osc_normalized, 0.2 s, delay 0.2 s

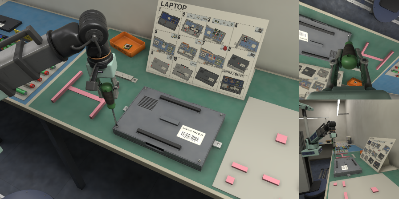R 394 -429 205, 0 0 -100, -36 93 0, 31. Base. Camera -59 -847 820, 58 35 -74, 46 -88 -6

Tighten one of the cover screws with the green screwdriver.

[-0.005, -0.006, -0.002, 0.001, 0.000, 0.658, 0.55, 0.000, 0.000, 0.000]
